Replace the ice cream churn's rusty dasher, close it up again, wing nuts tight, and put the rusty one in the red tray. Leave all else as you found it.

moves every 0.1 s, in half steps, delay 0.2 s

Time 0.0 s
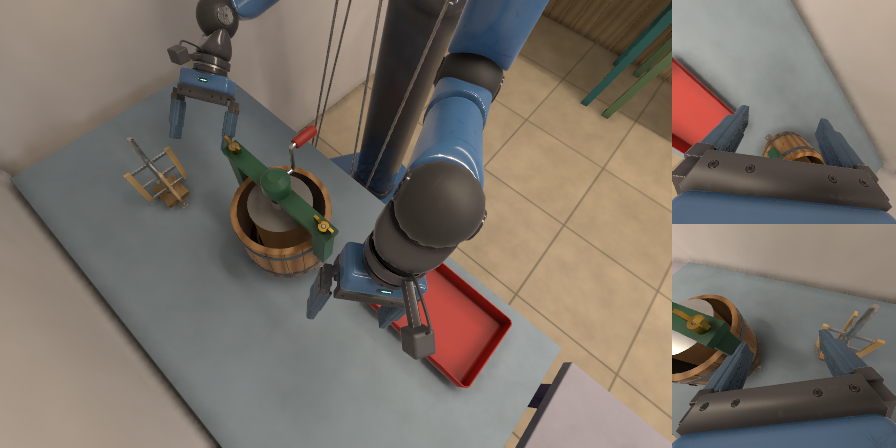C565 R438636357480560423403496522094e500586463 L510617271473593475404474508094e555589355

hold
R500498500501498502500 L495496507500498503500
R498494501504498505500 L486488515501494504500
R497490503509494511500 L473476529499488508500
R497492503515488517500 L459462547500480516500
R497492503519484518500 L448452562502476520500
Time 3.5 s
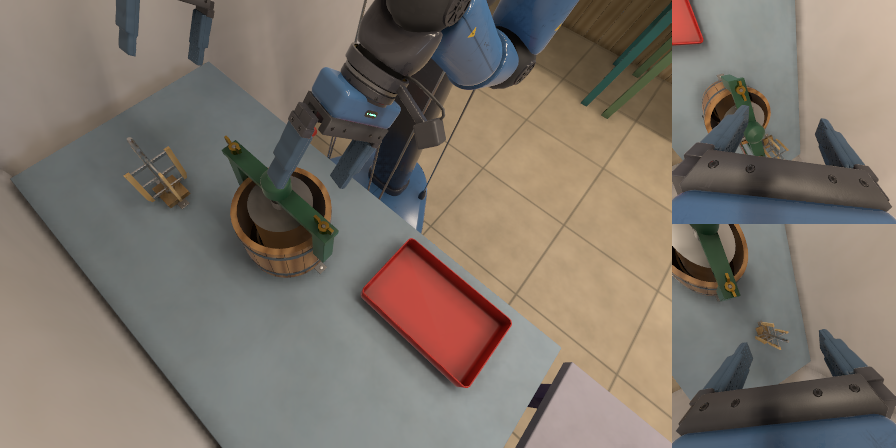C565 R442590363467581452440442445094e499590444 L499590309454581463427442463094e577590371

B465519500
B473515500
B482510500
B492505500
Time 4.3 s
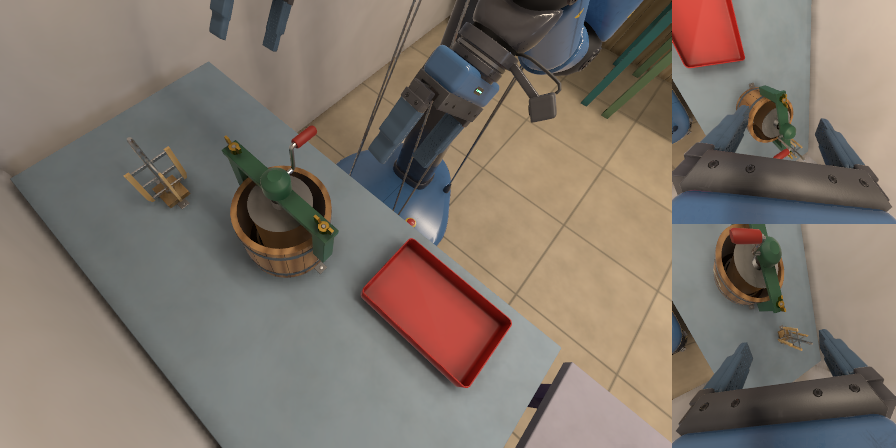C565 R468590371466581452440442445094e525590452 L526590317454581463427442463094e602590379

hold
hold
hold
hold
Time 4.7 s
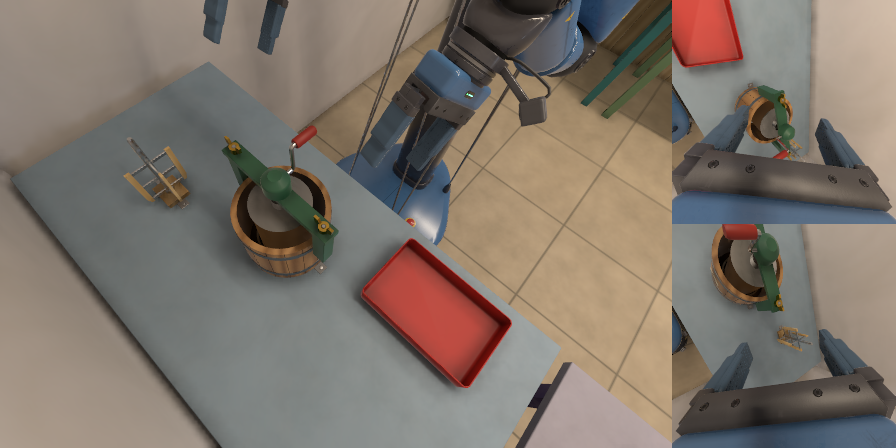C565 R467590371467581452440442445094e524590452 L524590317454581463427442463094e602590379

hold
R495508494503500497500 L492508497503498497500
R495514488509500495482 L488514495508496493482
R496522480515498490500 L479526492514492488500
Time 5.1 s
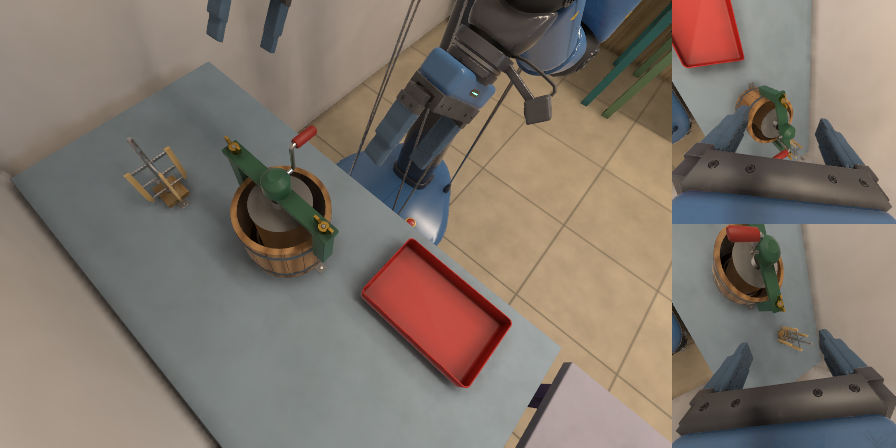C565 R467590371466581452440442445094e525590452 L525590317454581463427442463094e602590379

R492530473522498486460 L470538489521486484460
R487536464525498483460 L460544485524484479460
R485538455528498481460 L454542481526484478460
R481540448528498481472 L450540480526484478464
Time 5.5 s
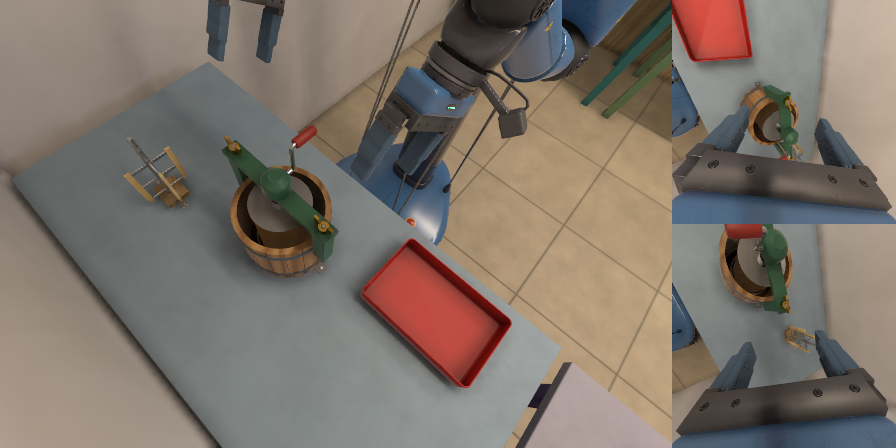C565 R466595367473588461437453438076e519589444 L520596315463588469426452453085e594589373

R481540445528498481500 L449538478526484478500
R482544444530498482500 L452536478526484478500
R484546445528498483500 L455538479524484479500
R490546461524498485500 L466540485521486482500
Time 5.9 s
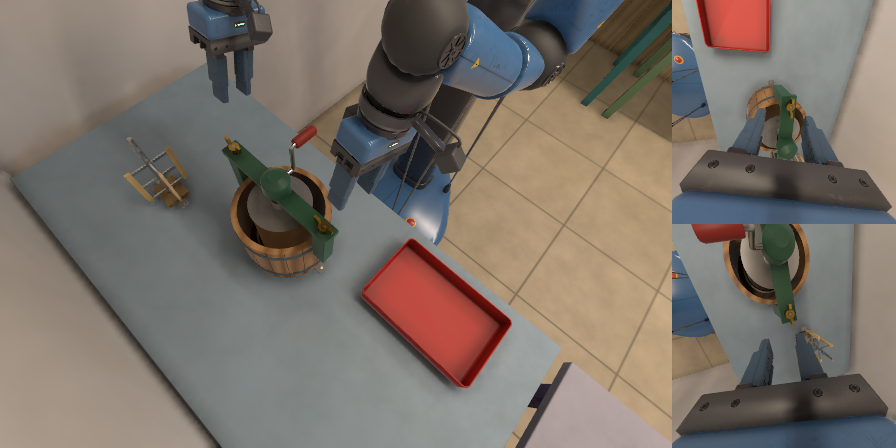C565 R462604356487597481432477430034e508583427 L509605311483597484426476437043e578583362

R494544478518498487500 L479540492517490483500
R498536491 L492536497509494489500
R500526500502500499500 L498528501
R503514503 L503514503
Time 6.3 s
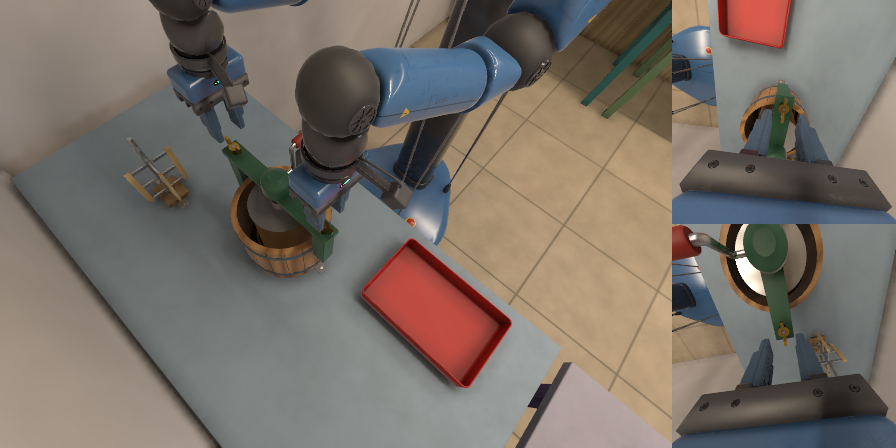C565 R459615347499600500432499427034e501575413 L501614307499600499431499427034e565575353

hold
hold
hold
hold
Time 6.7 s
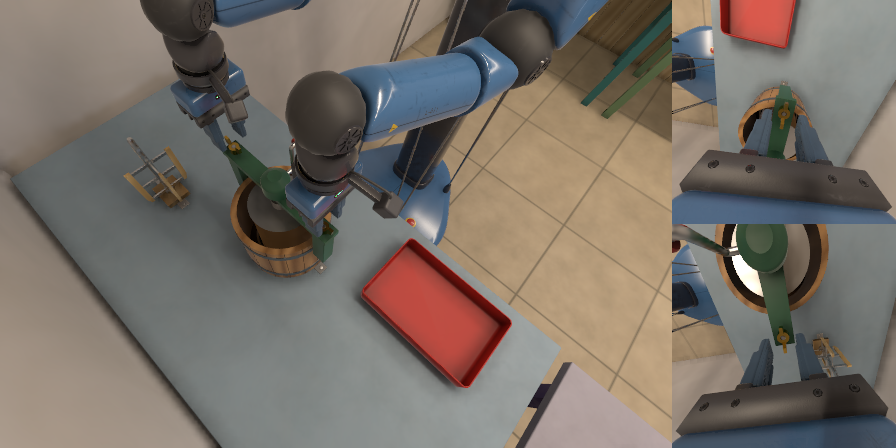C565 R459618347500600500432500427034e501575413 L501618307501600500432500427034e565575353

hold
hold
hold
hold
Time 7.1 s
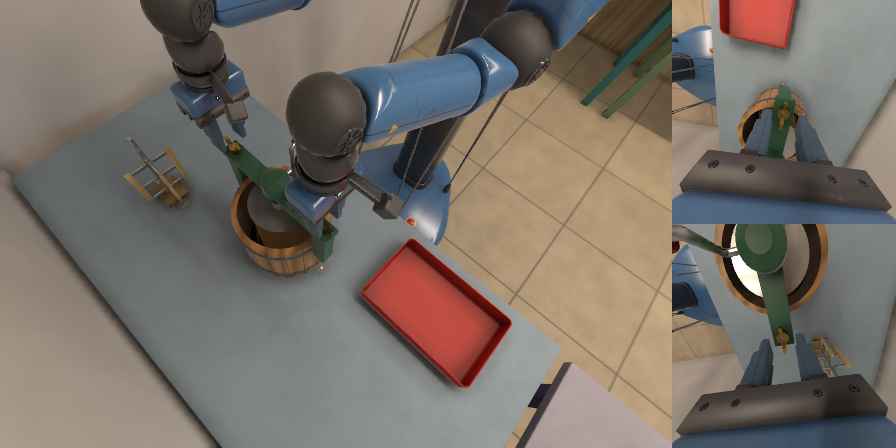C565 R459618346500600500432500427034e501575413 L501618307500600500432500427034e565575353

hold
R501498502 L501498502
hold
hold
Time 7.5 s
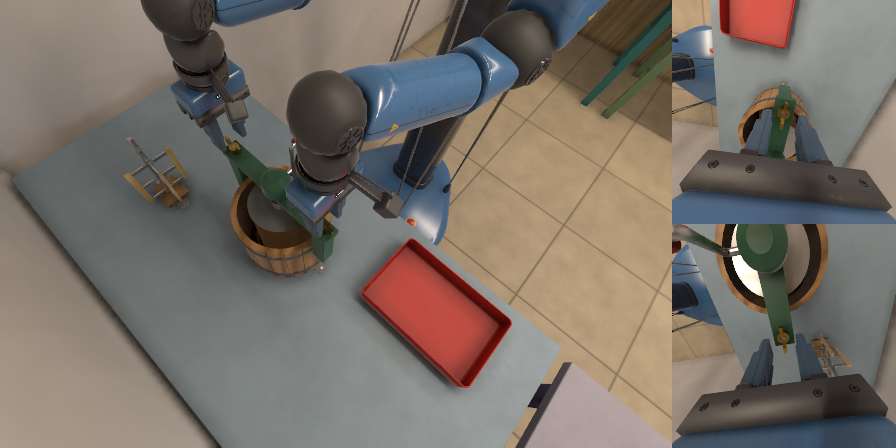C565 R459618347500600500432500427034e501575413 L501618307500600500432500427034e565575353

hold
R501508502 L501510502
R501518502500502500500 L501520502500500503500
R501522502 L500522500
R501520502 L500520500500500500500
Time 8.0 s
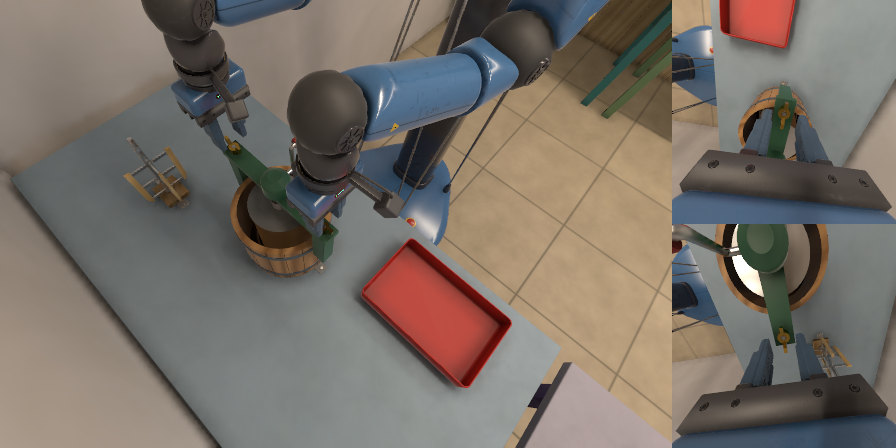C565 R459619347500600500432500427034e501575413 L501619307500600500432500427034e565575353

R501514502 L500512500
hold
hold
R500498500500500500466 L501498502500500500466
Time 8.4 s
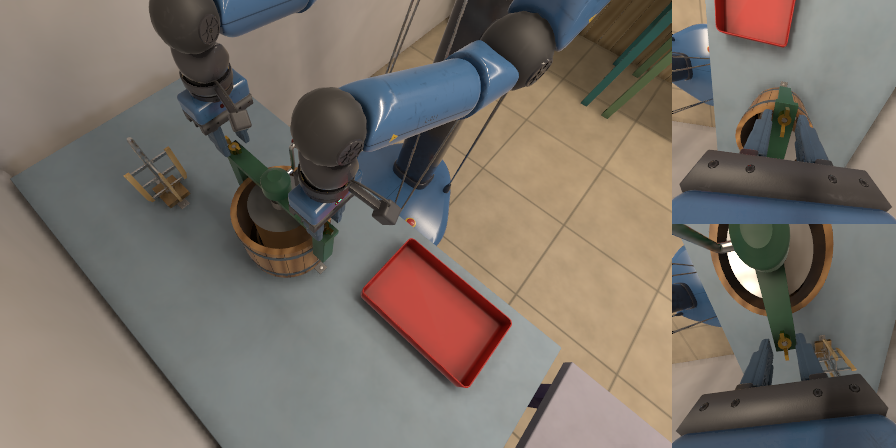C565 R459623347500600500431500427034e501575414 L501623307500600500432500427034e566576353

hold
L500500500
hold
hold
hold
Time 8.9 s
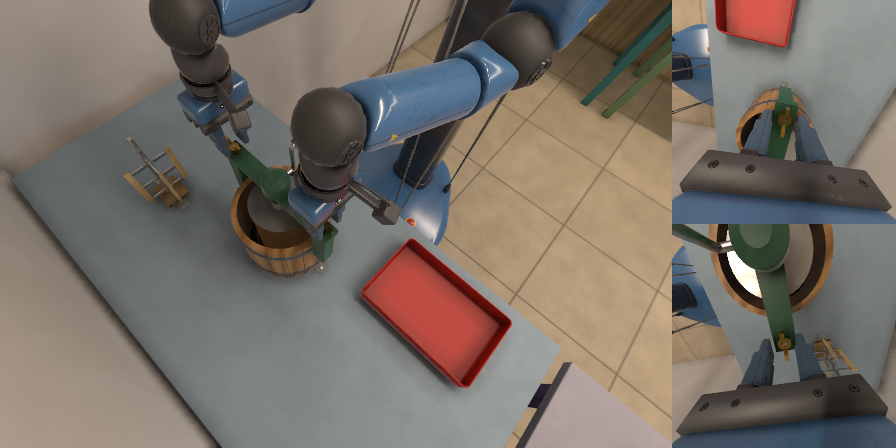C565 R459623347500600500431500427024e501575414 L501623307500600500432500427028e566576354

hold
hold
R501500502500494500500 L501500502500492500500
R501500502500456500500 L501500502500454500500
R501500502500414500500 L501500502500414500500
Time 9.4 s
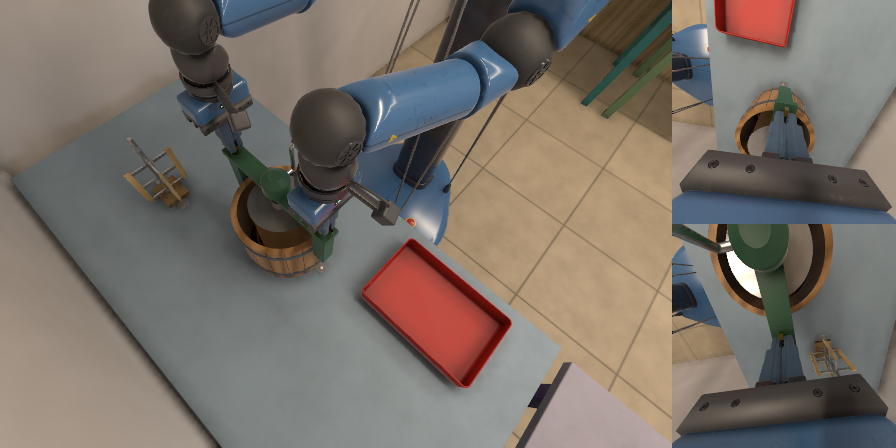C565 R459623347500600500431500427004e501575414 L501623307500600500432500427004e566575353

R501500502500394500500 L501500502500396500500
R501500502500398500500 L501500502500400500500
R501500502500438500500 L501500502500438500500
R501500502500478500500 L501500502500478500500
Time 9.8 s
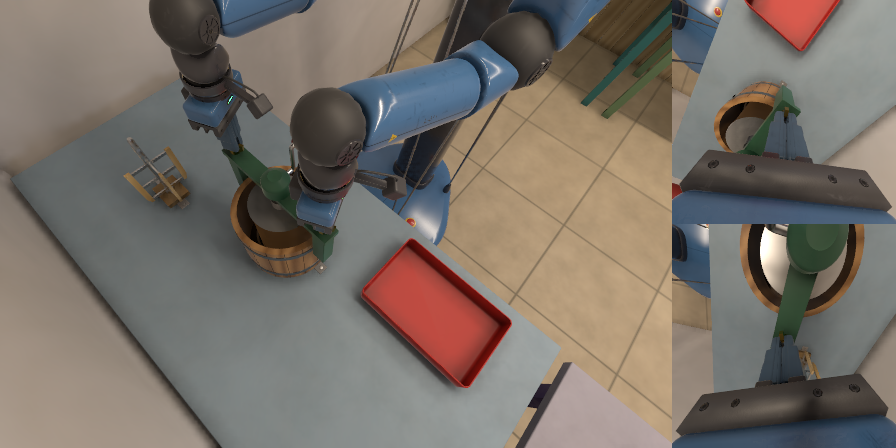C565 R459623347500600500478500402004e501575414 L501623307500600500479500402004e566575353

hold
hold
R501500502500502500514 L501500502500500500514
hold
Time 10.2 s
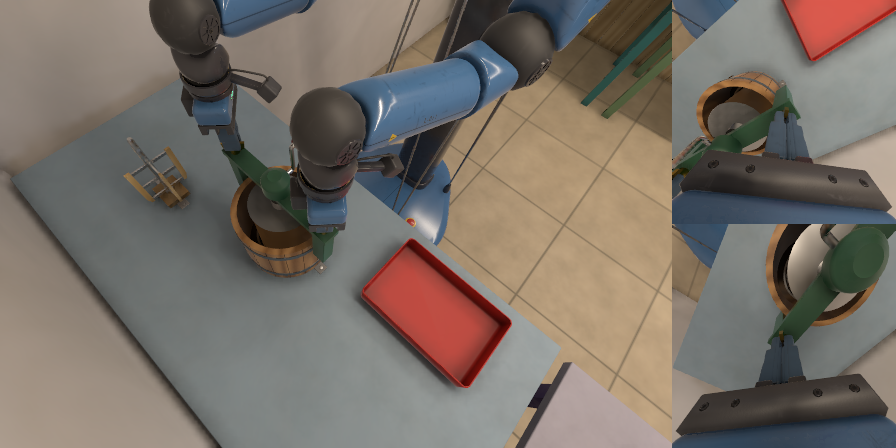C565 R459623347500600500507500400004e501575414 L501623307500600500507500400004e566576354

R501500502500500500500
hold
hold
hold
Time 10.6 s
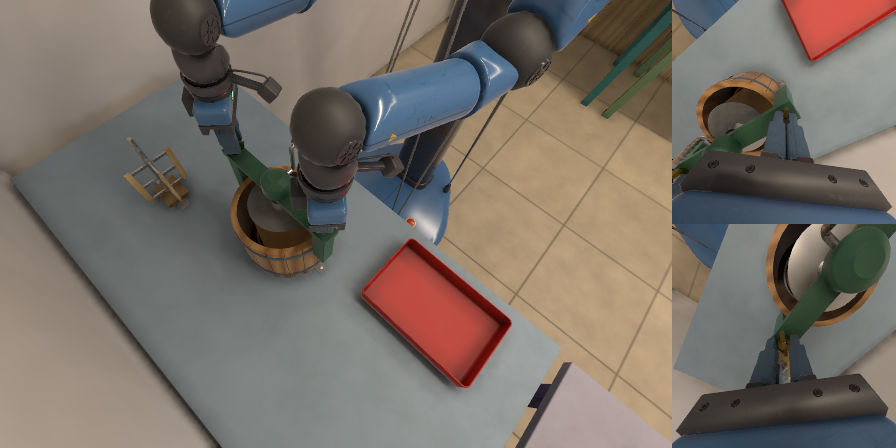C565 R459623347500600500506500400018e501576414 L501623307500600500507500400013e566576354

R499496498 L499496498
R499486498 L499486498
R500478500500500500482 L500476500500500500482
R503476500 L501476502
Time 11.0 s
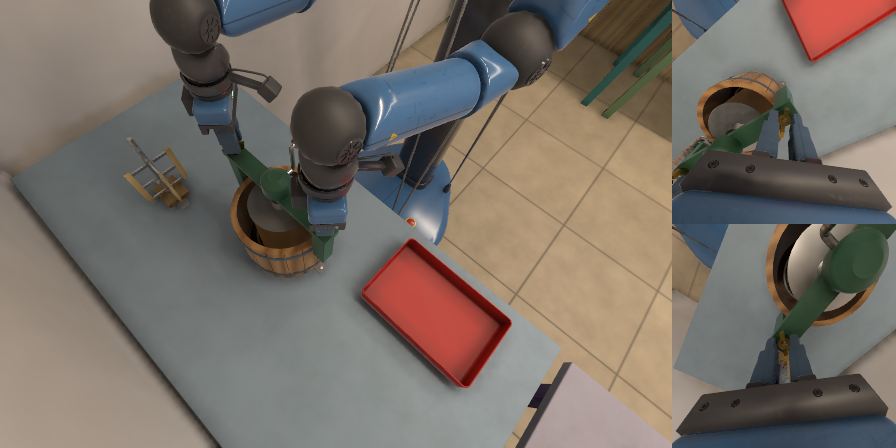C565 R459623347500600500506500400018e501575414 L501623307500600500507500400018e566576354

R502478499 L502480499
R501486486 L502486487
R502496475 L502496475
R503504470 L502504469
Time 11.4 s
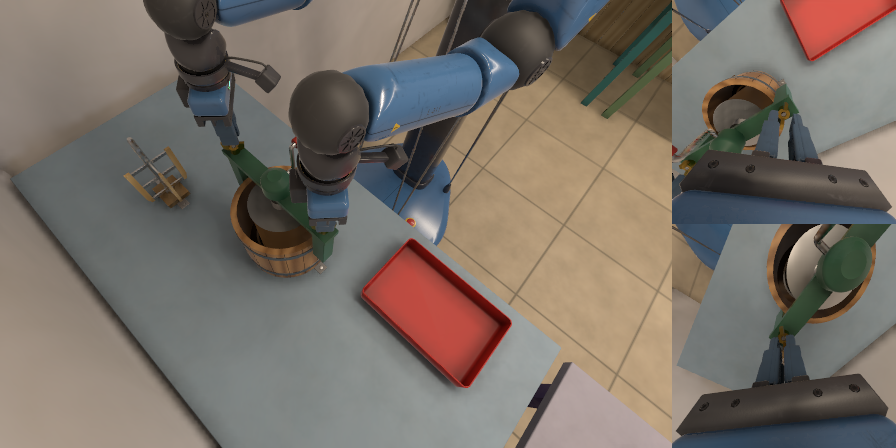C565 R459618346500600500506500400002e501575413 L501618307500600500507500400013e565575353

R502510475 L502508475
R500506484 L501508486
L502502496
R501498502
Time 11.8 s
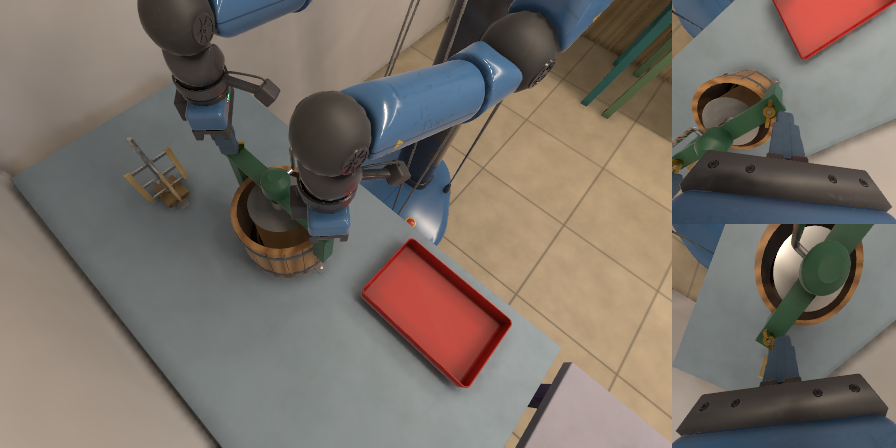C565 R460619340500600500506500400000e500572409 L502619301500600500507500400000e564573350

hold
hold
hold
L499500498
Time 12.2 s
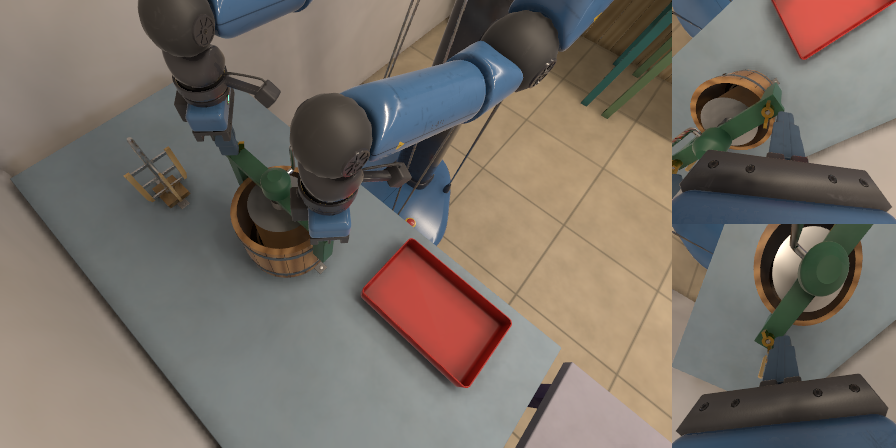C565 R460619341500600500506500400000e500572409 L502619301500600500507500400000e564573350

hold
hold
hold
R501514502 L500514500
R504526502500502500500 L504528502500498500500
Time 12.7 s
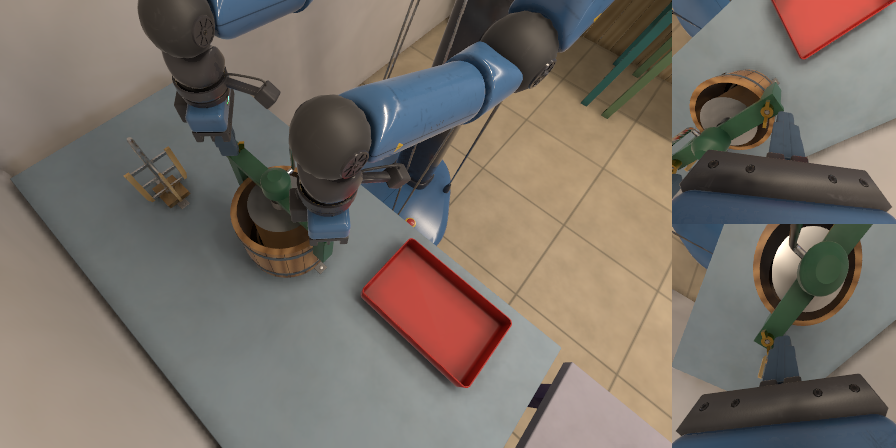C565 R460619340500600500506500400000e500572409 L502619301500600500507500400000e564573350

R522520507500516500500 L522520510501484502500
R537506518500532500500 L537506521501470502500
R534500542500538500500 L533500543500462500500
R516498561500538500500 L516498561500462500500
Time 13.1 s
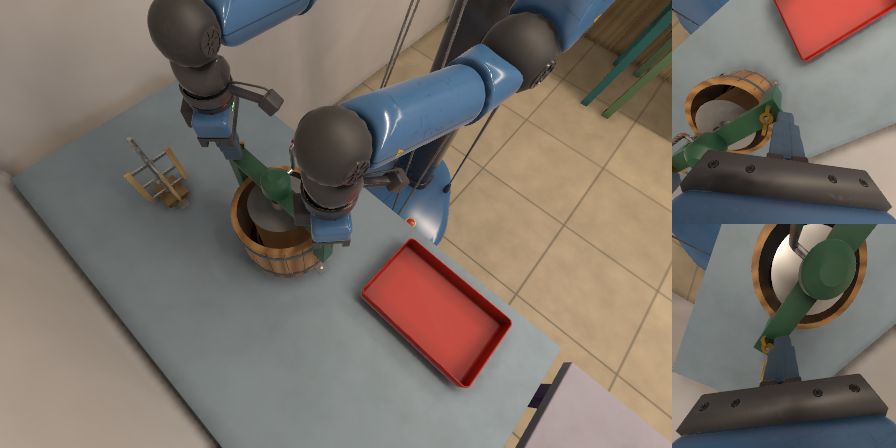C565 R462623341500600500501500400000e501573410 L504623302500600500512500401000e566575351

R478498559500538500500 L479498558500462500500
R442498543500536500500 L446498542502462499500
R429500507502526499500 L430498503502462499500
R435502469502514499500 L436500463500462500500
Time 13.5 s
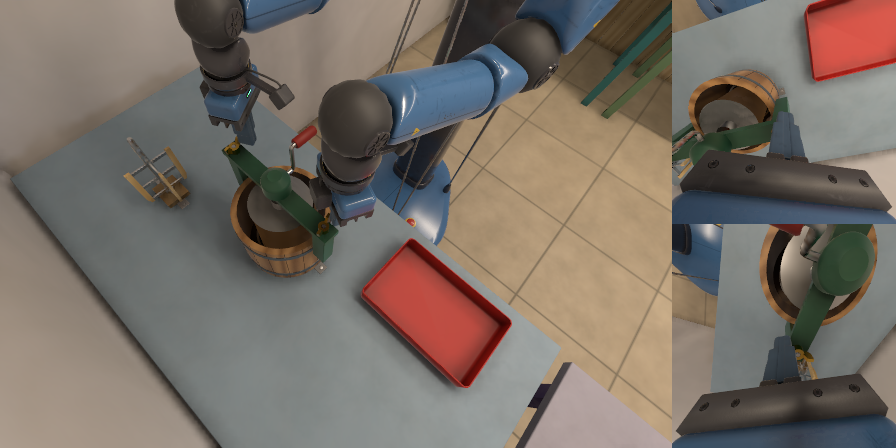C565 R464623351499600500472499404000e505579419 L507623312499600500540500409000e571579357

R469502440 L466500437500462500500
R509500431 L505500429501462502500
R549496447 L543500449500462503500
R572496476 L569498482498462501500
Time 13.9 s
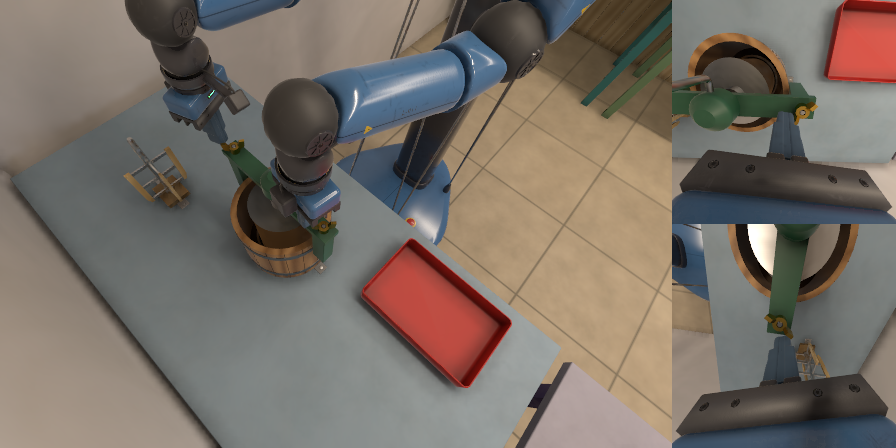C565 R452623348501600500460501408000e497573412 L494623308501600500565500424000e560572352

R571496517 L569498524500462500500
R548496551 L549496558500464500500
R506498567 L508498573500464500500
R466500564 L470498563499462498500
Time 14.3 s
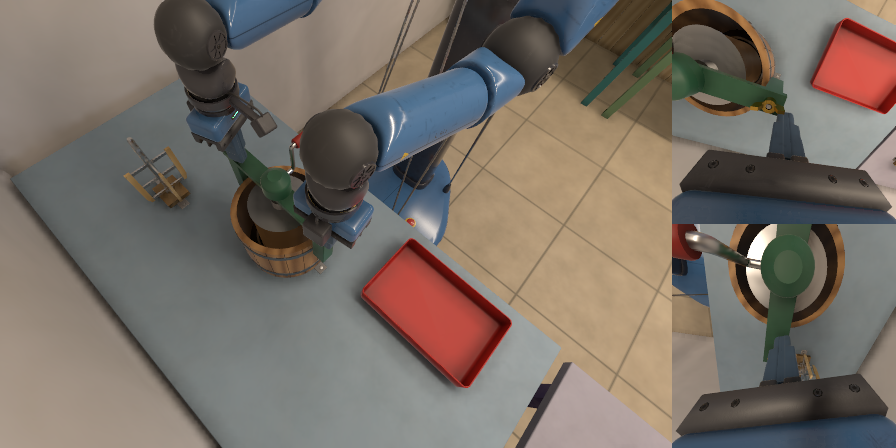C565 R464623341500600501460500408000e503574411 L505623302499600500585501447000e568576352

R435502535 L443498532502462499500
R426502501 L431500494502462499500
R446500462 L446500457500462500500
R476500436 L475500432501462502500
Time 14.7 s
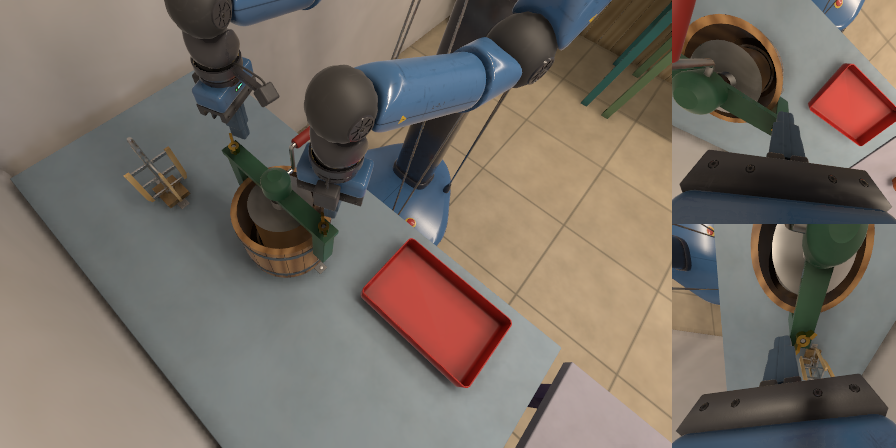C565 R460622353500600500460500408000e503578419 L503622314500600500596500473000e568578357

R520498435 L516500430500462503500
R554496450 L550500448498462501500
R570496486 L567498489500462500500
R569496524 L565496528500462500500
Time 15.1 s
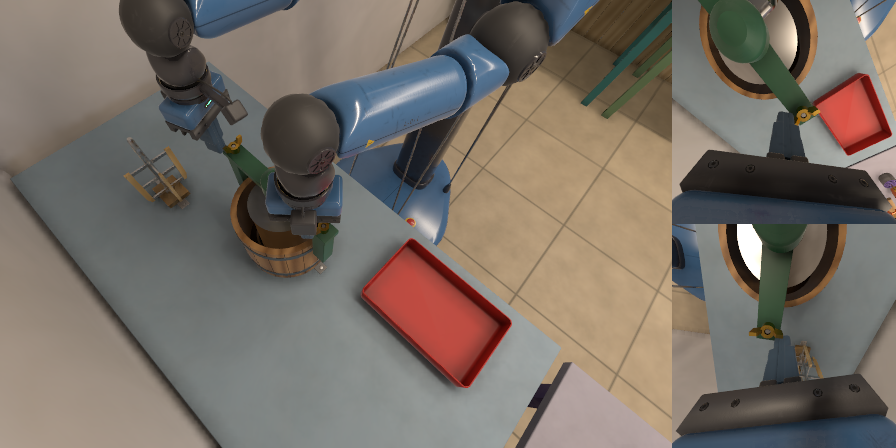C565 R454623343501600501460501408000e497571410 L496622303500600500600500502000e561571350

R539498556 L539498559500464500500
R501498568 L501498574500464500500
R461500558 L461498561499462498500
R433502532 L437500534500462497500
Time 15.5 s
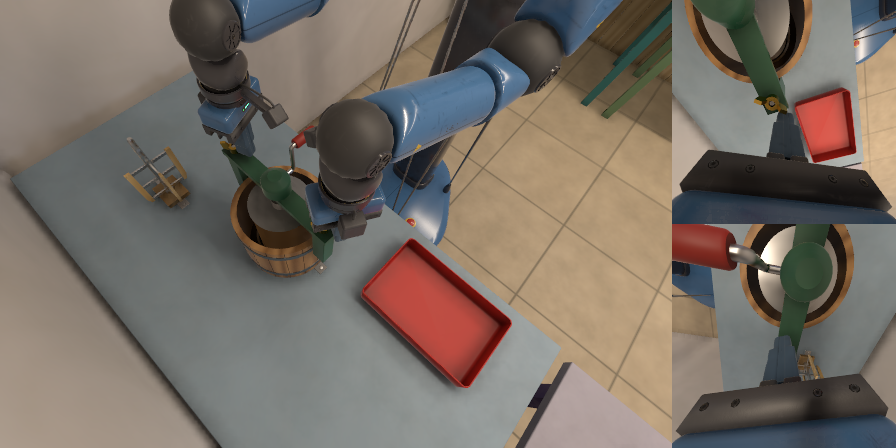C565 R466622345500600500461500408000e505577414 L508622306499600500595501531000e570578354

R430502493 L433500490502462499500
R446502457 L449500454501462502500
R484500434 L486500432501462502500
R524498434 L526500432501462502500
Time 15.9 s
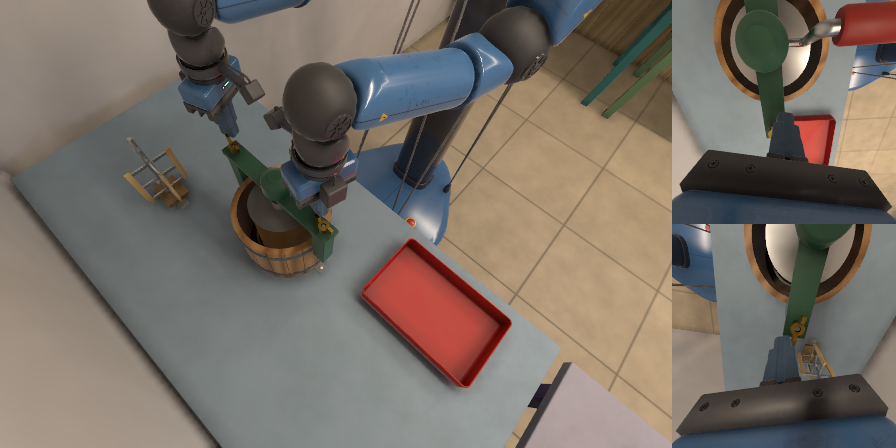C565 R456622353500600500460500408000e500576417 L498622313500600500582500557000e564575355

R559496459 L558498457498462501500
R574494491 L574496491498462501500
R562496531 L560498532500464500500
R534498560 L533498562500466500500
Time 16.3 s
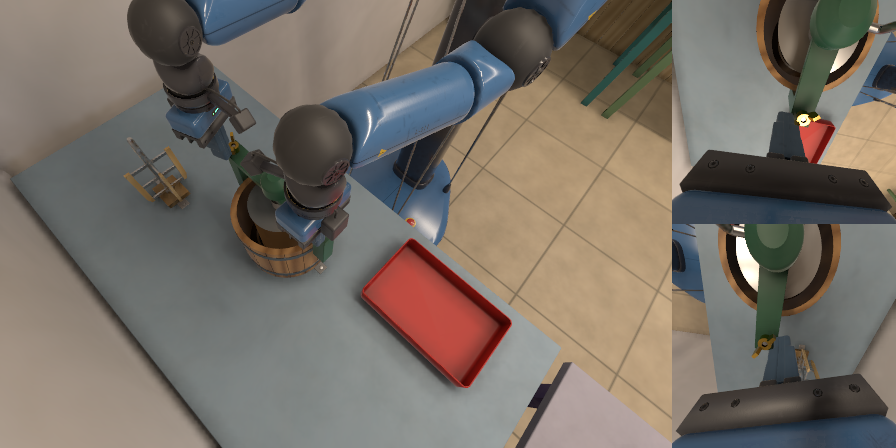C565 R458622341500600501460501408000e499571409 L500622301500600500562500578000e564573350

R493500568 L491498569499476498500
R455500558 L454498556500486497500
R432500522 L431498521
R429502485 L429500485
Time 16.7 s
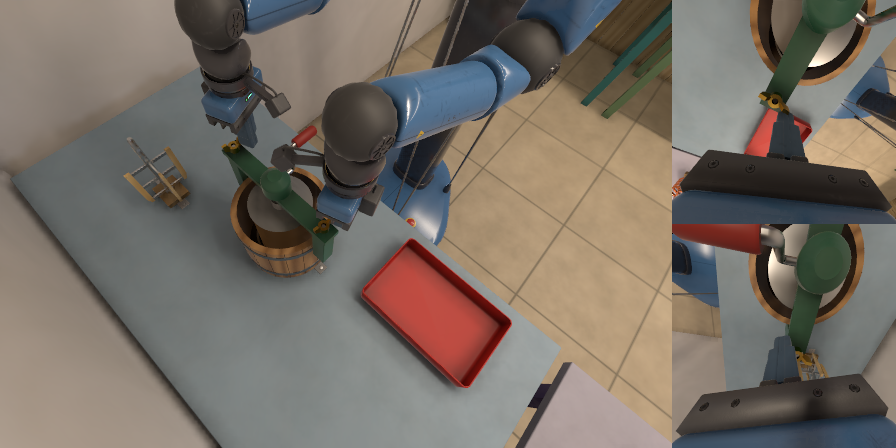C565 R466622350500600500461500408000e505578417 L508622310499600500541501591000e571579357

R454502450 L455500452
R489500433 L490500434
R532496443 L531500441500500503500
R560496466 L561500463
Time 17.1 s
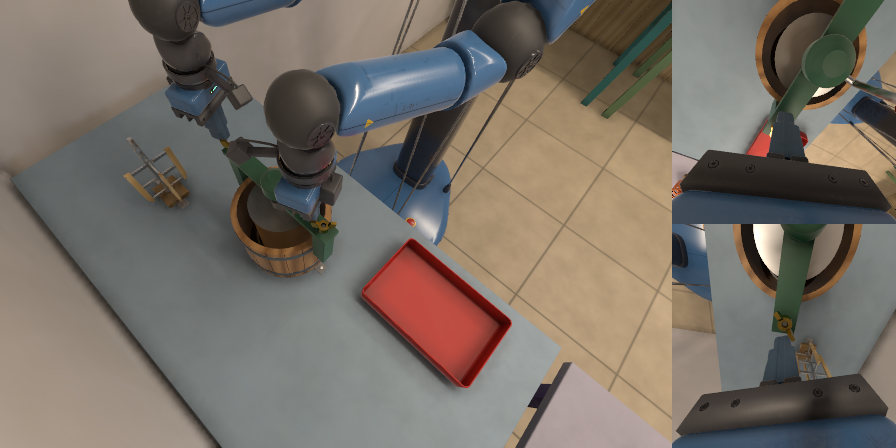C565 R453622349501600500460501408000e498574414 L495622310501600500539500592000e561572353

R560496490 L560498490
R543496507 L543496510
R521500511 L521498511
hold
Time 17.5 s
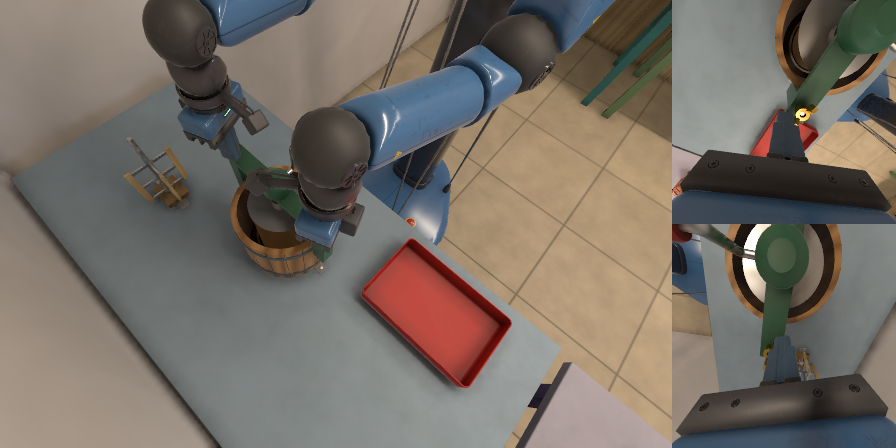C565 R461622340500600500460500408000e501573409 L503622301500600500539500592000e566574350

hold
hold
L500500500
hold
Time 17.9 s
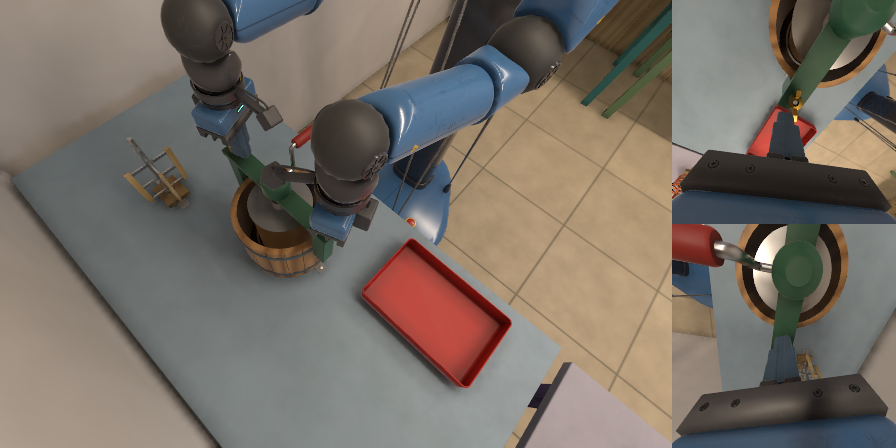C565 R464622342500600500460500408000e502574411 L506622302500600500539500592000e568576352

R504496502
hold
hold
hold
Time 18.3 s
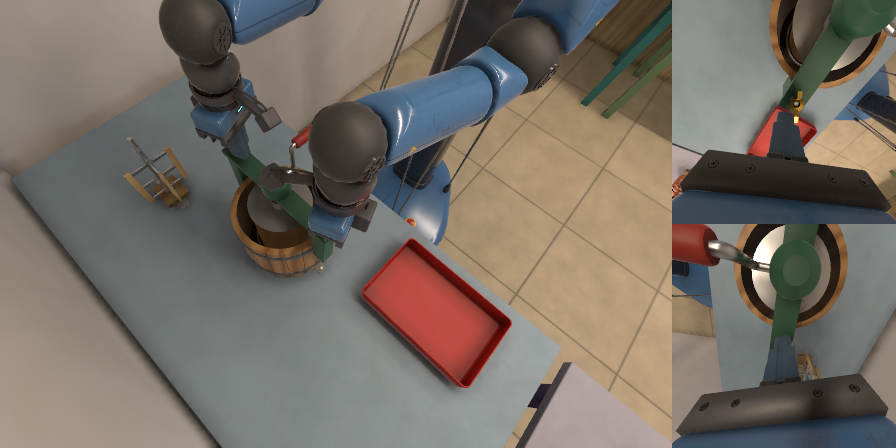C565 R464622341500600500460500408000e502574411 L506622302500600500539500592000e568576352

R500500500
hold
R499494498 L499494498
R493488495 L493488495
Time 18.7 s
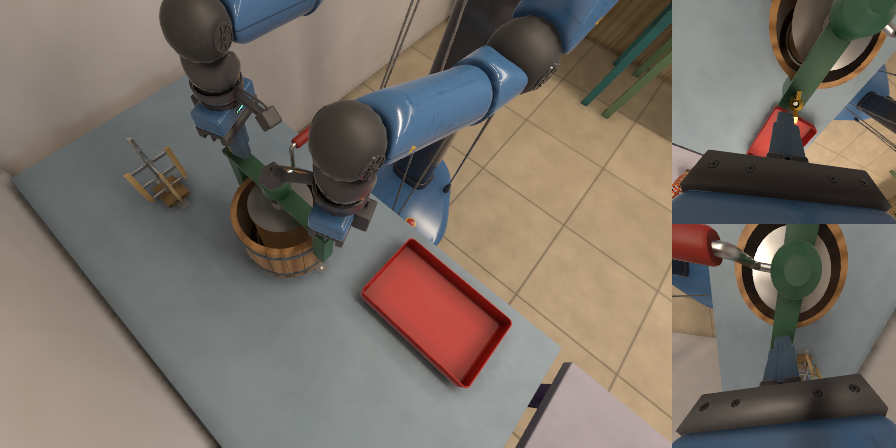C565 R464622342500600500460500408000e502574411 L506622302500600500539500592000e568576352

R490480495500500500520 L490480495500500500520
R490476501 L490476501
R489478509500500500538 L489478509500500500538
R489488521 L487486522
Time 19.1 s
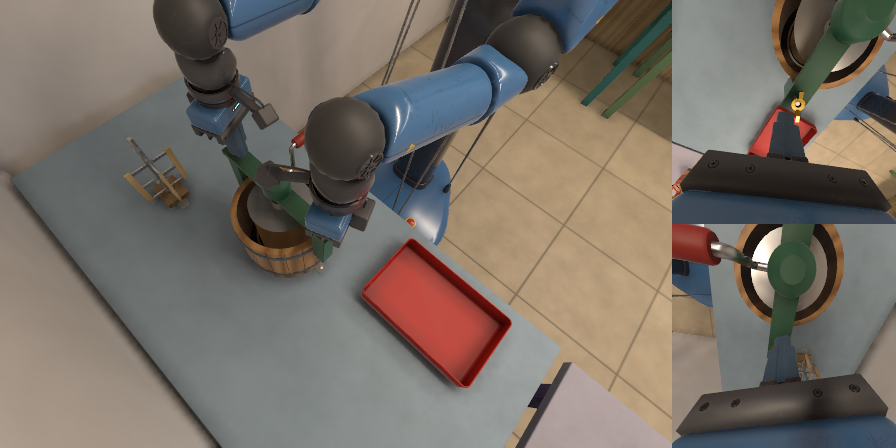C565 R463619341500600500460500408000e502573410 L505619302500600500539500592000e566575351

R490494528 L488494526
R490498525 L493498525
R493500517 L495500518
R497500508
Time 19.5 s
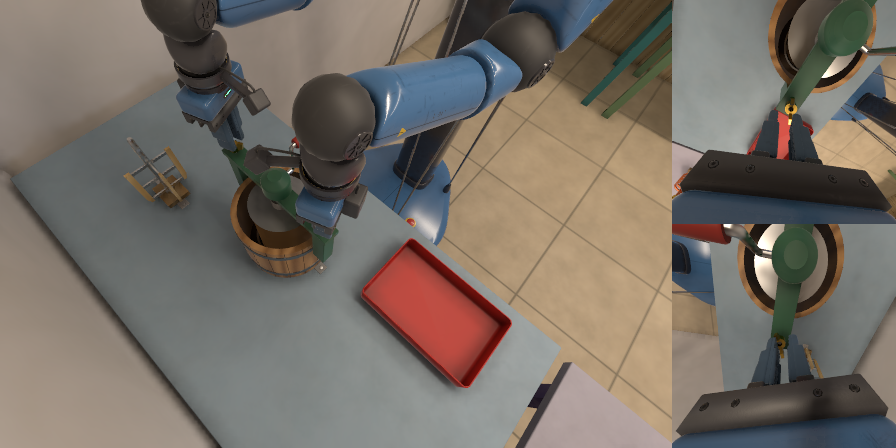C565 R461616344500600500460500408023e501574412 L502616305500600500539500592026e565574352

hold
hold
hold
hold
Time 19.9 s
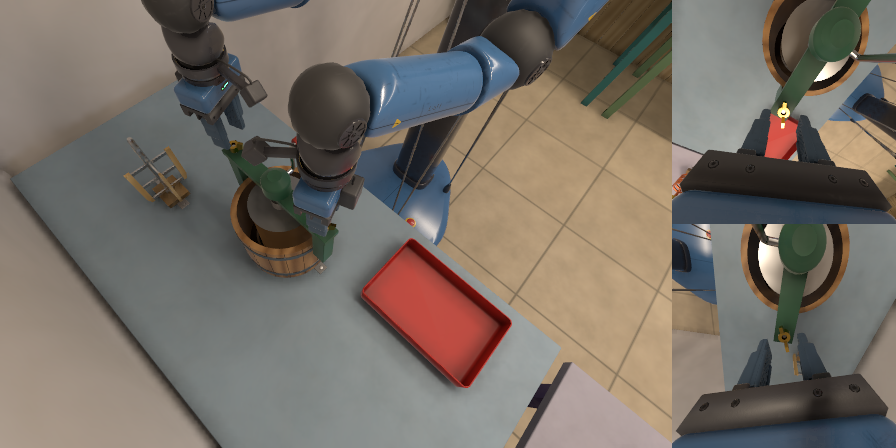C565 R460616347500600500460500408038e501575413 L501616307500600500539500592038e565575353

hold
hold
hold
R498500501
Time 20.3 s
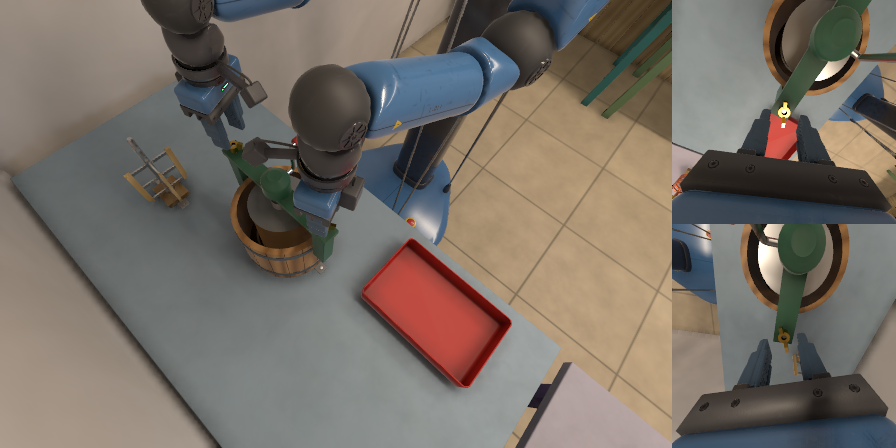C565 R460616347500600500460500408038e501575413 L501616307500600500539500592038e565575353

hold
R500500500
hold
hold
R500502500500498500500 L498500501500496500500
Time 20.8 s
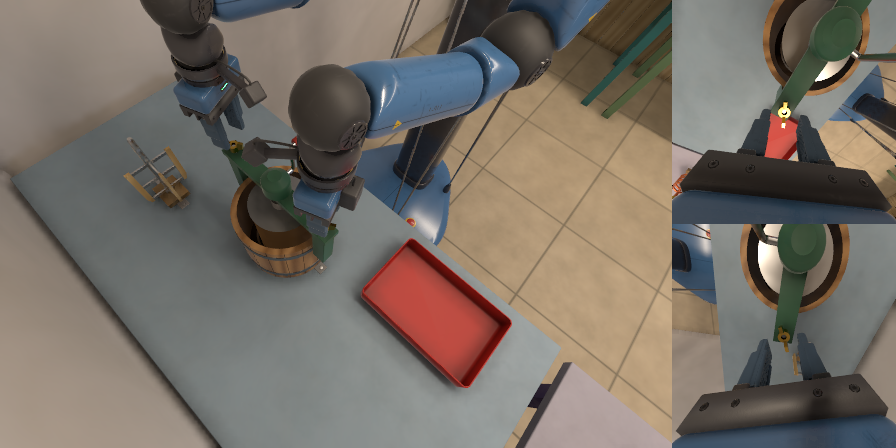C565 R459616347500600500460500408038e501575413 L501616307500600500539500592038e565575353

R500506500498494501500 L498504501500492500500
R500512500498490501500 L498510501500488500500
R500518503500490500500 L498516501500486500500
R500522503500494500500 L500520500500490500500
R501520502 L500522500
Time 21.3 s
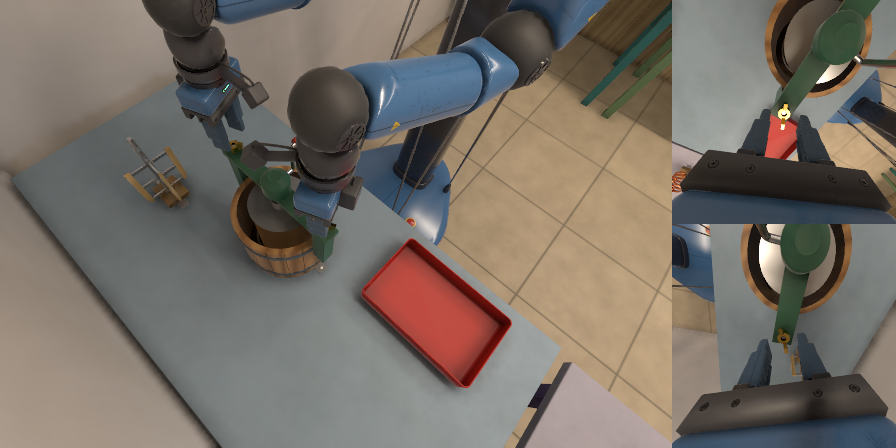C565 R459618347500600500464500407038e501575413 L501618307500600500533500594038e565575353

R500512500
L501504502
hold
R501498502500500500462 L500500500500500500462
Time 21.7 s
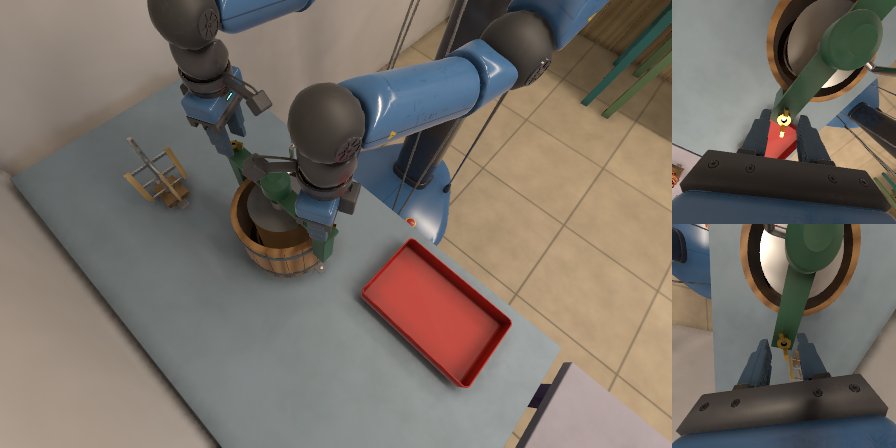C565 R459622347500600500467500406038e501575414 L501622307500600500529500596038e565575353

L500498500
R500500500
hold
hold
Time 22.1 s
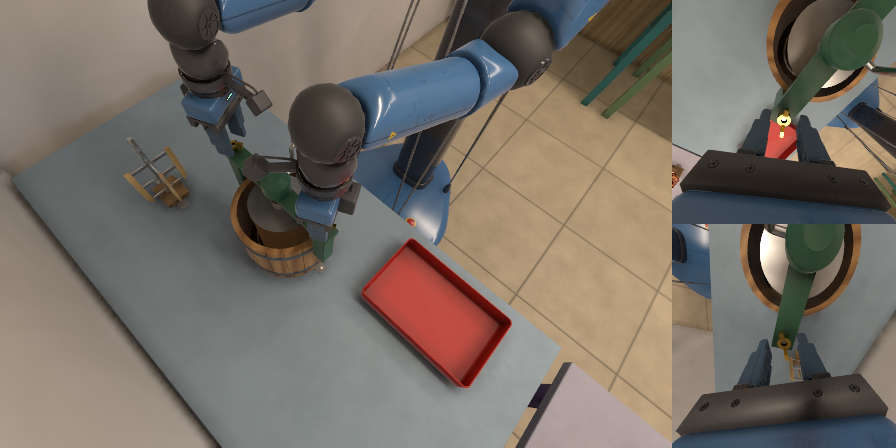C565 R459622347500600500467500406037e501576414 L501622307500600500529500596038e565575353

hold
hold
hold
R501498502500496500500 L500500500500498500500
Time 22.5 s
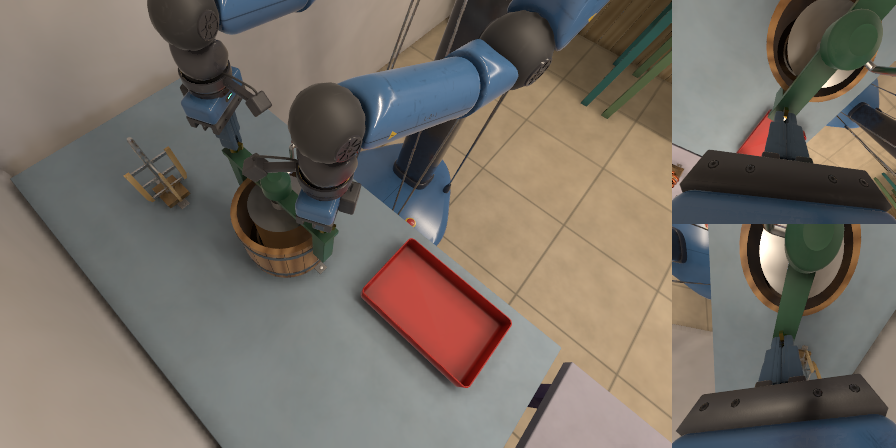C565 R459622347500600500467500406004e501575414 L501621307500600500529500596004e565575353

R500498500500484500500 L500498500500484500500
R500498500500472500500 L500498500500470500500
R500496500500464500500 L500496500500466500500
R501494502500464500500 L501494502499464498500
R501494502500464500500 L501494502499464498500
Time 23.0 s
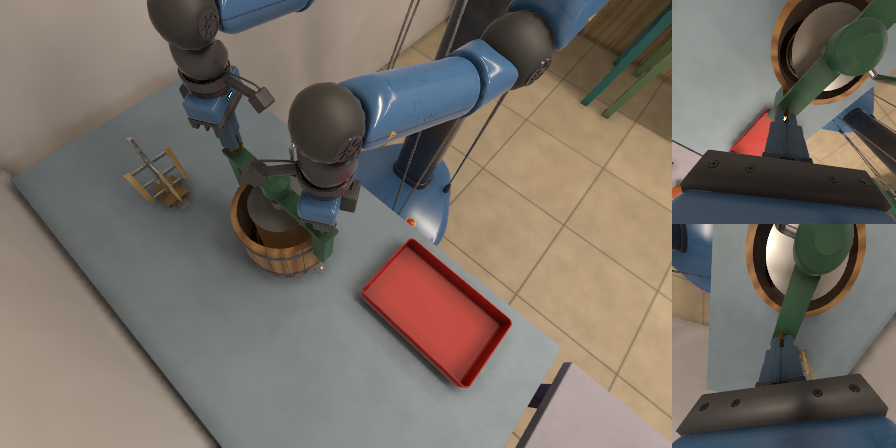C565 R459622347500600500478500402004e501575414 L501621307500600500518500598004e565575353

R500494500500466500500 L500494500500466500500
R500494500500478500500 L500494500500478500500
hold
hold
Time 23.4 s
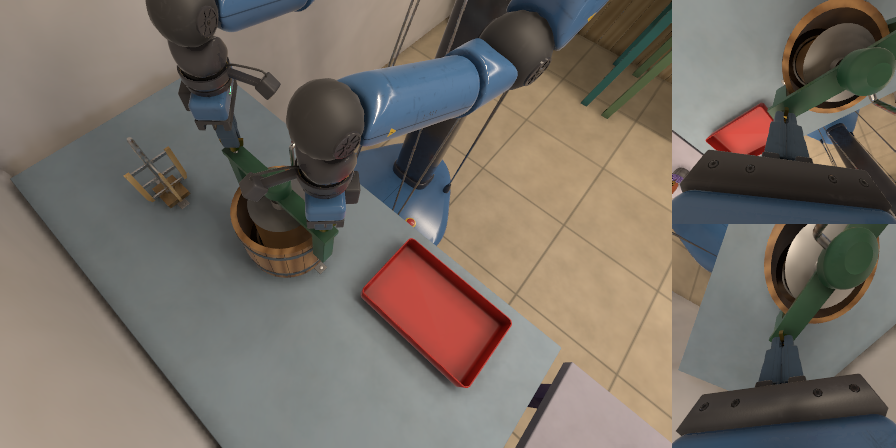C565 R459621347500600500505500400004e501575414 L501620307500600500491500600004e565575353

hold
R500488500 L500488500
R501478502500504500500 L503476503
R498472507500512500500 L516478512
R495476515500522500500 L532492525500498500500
